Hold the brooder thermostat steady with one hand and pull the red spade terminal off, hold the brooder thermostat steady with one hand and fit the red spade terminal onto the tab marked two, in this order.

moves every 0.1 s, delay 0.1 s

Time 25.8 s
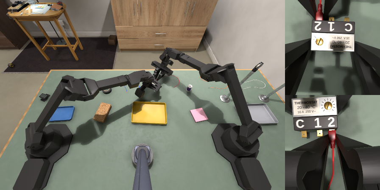C556 R523663388470589466434507575009 L516663379537587534577492436049

R459473466503483510500
R459473466503484510500
R459472465500489507500
R459472465499493506500
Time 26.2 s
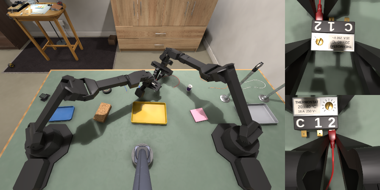C556 R522663388470589466431505572009 L516663379537587534577492436049

hold
hold
R459472466498496505500
R459472466497499504500
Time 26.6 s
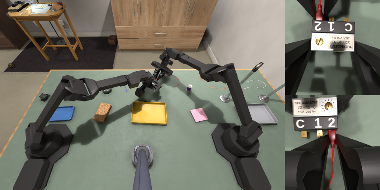C556 R523663388470589466433506574009 L516663379537587534577492436049

R459473466500492507500
R459473466503484510500
R458473466503484510500
R459473465500490508500
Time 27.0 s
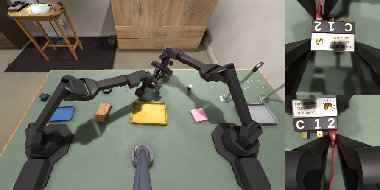C556 R522663388470589466432506573009 L516663379537587534577492436049

R459473465499493506500
hold
hold
R468477475500494506500 L496501509502500500500
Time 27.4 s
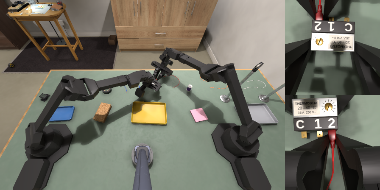C556 R522663388470589466433506574009 L516663379537587534577492436049

R477480485501495505500 L495507504501500502500
R487481494502497504500 L495510501499500502500
R496483502503499503500 L496512499498499502500
R502487507503500502500 L495515497498499503500
R507490511503501501500 L494518495497499504500
R508491512 L494519495
R509492512
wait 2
R503487508503501502500 L499499499499500500500
R499483505503500502510 L503482503502500497517
R498482504503500503507 L504478503
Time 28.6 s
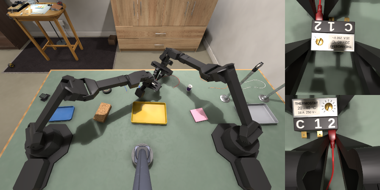C556 R522663388470589466432505573009 L516664379537587534577493436049

L504477504503500496500
R496482502
R496479503 L504474504
R498466507505500503500 L502463502
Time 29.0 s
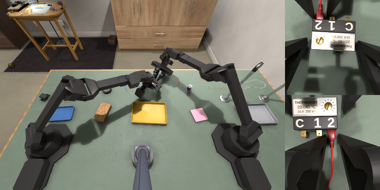C556 R522663388470589466432505573016 L516664379537587534577493436066

R500452510506500504500 L499449500503500496500
R503447513505500504500 L496437499
R505446515504501503506 L496426498
R506449515 L496426498504500494500
